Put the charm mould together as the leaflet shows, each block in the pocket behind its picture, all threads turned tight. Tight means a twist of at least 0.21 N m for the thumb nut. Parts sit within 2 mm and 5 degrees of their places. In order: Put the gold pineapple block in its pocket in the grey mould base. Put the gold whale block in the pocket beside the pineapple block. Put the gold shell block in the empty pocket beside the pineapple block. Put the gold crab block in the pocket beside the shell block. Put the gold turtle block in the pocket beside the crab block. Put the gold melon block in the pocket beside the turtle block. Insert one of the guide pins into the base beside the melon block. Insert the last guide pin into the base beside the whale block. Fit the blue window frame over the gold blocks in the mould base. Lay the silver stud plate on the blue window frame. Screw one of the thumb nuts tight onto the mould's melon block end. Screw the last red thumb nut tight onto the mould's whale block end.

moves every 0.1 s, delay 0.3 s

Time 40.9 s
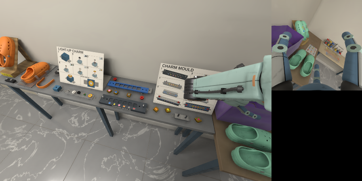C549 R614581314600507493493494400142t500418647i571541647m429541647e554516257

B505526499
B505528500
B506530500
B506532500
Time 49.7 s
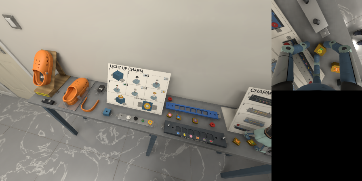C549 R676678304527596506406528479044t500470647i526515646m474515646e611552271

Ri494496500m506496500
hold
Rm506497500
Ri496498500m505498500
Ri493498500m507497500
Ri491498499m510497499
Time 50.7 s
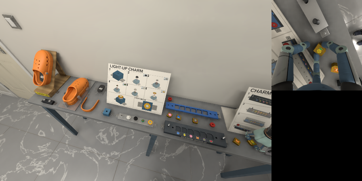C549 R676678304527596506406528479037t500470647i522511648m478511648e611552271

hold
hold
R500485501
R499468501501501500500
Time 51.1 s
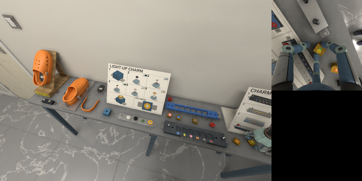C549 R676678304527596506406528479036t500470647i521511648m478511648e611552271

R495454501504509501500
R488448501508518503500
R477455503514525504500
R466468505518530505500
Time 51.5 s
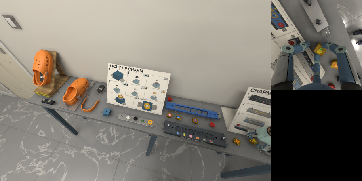C549 R676671305527596507406528480037t500470647i520512648m477513648e608548269

R460478506517533506500
R459484507515535508500
R459489507513535509500
R459493507511535510500
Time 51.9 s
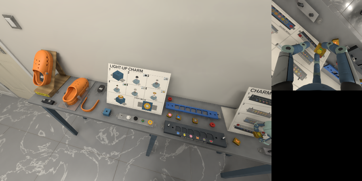C549 R664651307526595518406521526038t500470647i520512648m477514648e593530261

R461495507510536511500
R462496507510536512500
R462497506510536512500
R463498506509535512500
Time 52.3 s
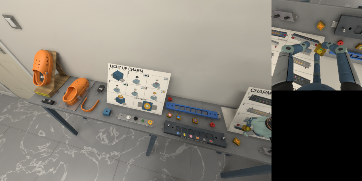C549 R648647310525594522427503569038t500470647i520512648m477514648e585525259

R463499507509536512500
R463499507509536512500
R464499507509536512500
R464501506508536513500
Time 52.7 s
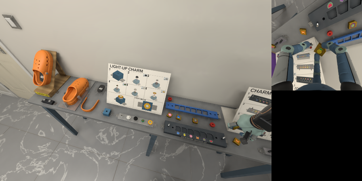C549 R631646313521595524475482595038t500470647i520512648m477514648e577521258

R463502506507536513500
R463503507507535513500
R462504507507535513500
R462506507507536514500
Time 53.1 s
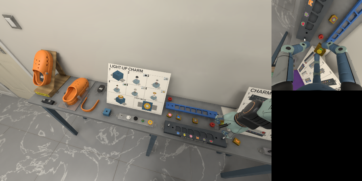C549 R614646316518595526533470590038t500470647i520512648m477514648e570519257

R461508507505536515500
R461511507503535516500
R464515507498532519500
R468519507492529523500
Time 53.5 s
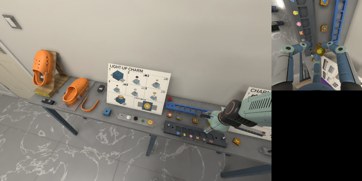C549 R595649319513595527583475549038t500470647i520512648m477514648e565518258

R473524507487526524500
R479529506486524524500
R487531504488520519500
R494527502492515512500
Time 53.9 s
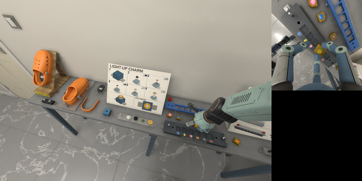C549 R581655322498598520600500510038t500470647i520512648m477514648e565521265

R498516500496509506500
R500505499
hold
hold
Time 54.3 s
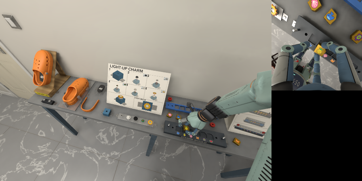C549 R573669323474596507593527476038t500470647i520512648m477514648e572533279

hold
R501501502499501501500
R502503503498501502500
R502505502498501503500
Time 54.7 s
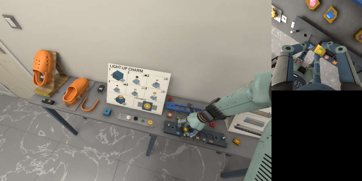C549 R574669323473596507593527475038t500470647i520512648m477514648e573534280

R502505501
R501504501
R500504500
R499504500
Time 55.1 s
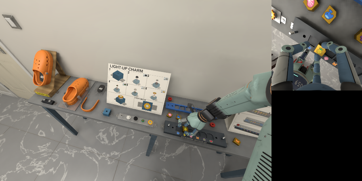C549 R574671324470595505591530473038t500470647i520512648m477514648e575536282

R500504500
R500503500
R500502500
hold
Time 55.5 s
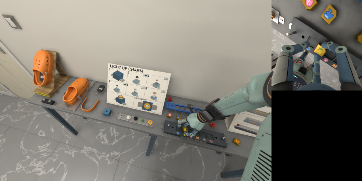C549 R574673324470595505591530473038t500470647i520512647m477514648e575537283

hold
Ri500499499m503497498
Rm502499499
R500497500i499500500m500501500
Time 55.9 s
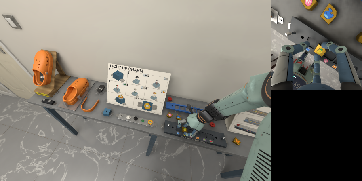C549 R574674324470595505591530473038t500470647i520512647m477514648e575538283

R500486503500502499500t500497500i501502500m498502500
R499476508501505497500t500495500i503503500m496503500
R497480522506514491500t500497500i508504500m494503500
R495490537510523487500t500501500i506503499m496502499
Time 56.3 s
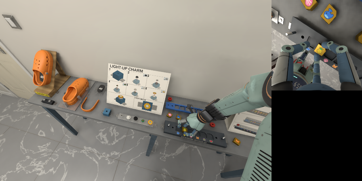C549 R574672324471595505591530472038t500470647i521512647m477514648e575537283

R494498545505526497500
R496505544499525509500m500500499
R499513534499519510500
R499517520500512506500m501499500
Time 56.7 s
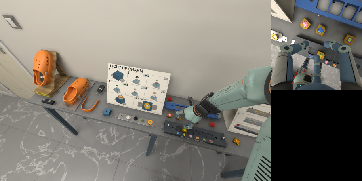C549 R573665337486597519585522452049t500467647i527516647m472517647e569532279

R499512508500506503500
hold
hold
R500500500
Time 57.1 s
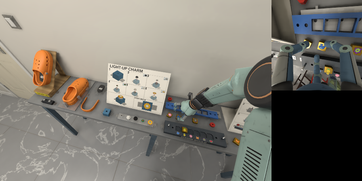C549 R572671349479595521567530432048t500468647i528516646m472516647e570540287

R500501500
R499507500
R499512499501500500500
R500513500
R501511500
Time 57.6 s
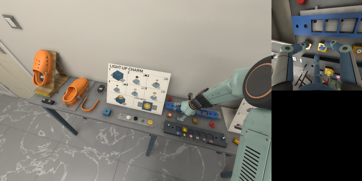C549 R572672350479595522566531432048t500468647i528516646m473516647e571541289

R500509500
R500505500
R500503500
R500501500
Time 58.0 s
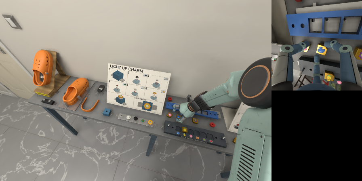C549 R572677349479595523566531432048t500468647i528516646m473516647e571544291

hold
hold
Ri492495500m508495500
hold
